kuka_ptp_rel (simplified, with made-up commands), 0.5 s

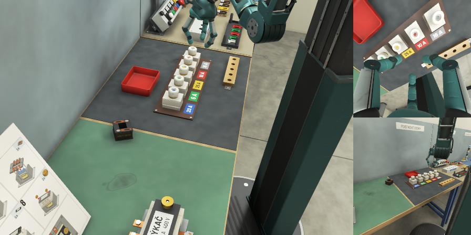R joints 79 5 107 40 -101 111, 208 -310 175, -1 0 -100, -100 -3 1, 52, tips 0 -34 152, 29 17 152, -30 17 152. Torso joints 827. Base. Camera 547 826 749, -19 -76 -62, -98 18 8

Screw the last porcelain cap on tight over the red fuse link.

END
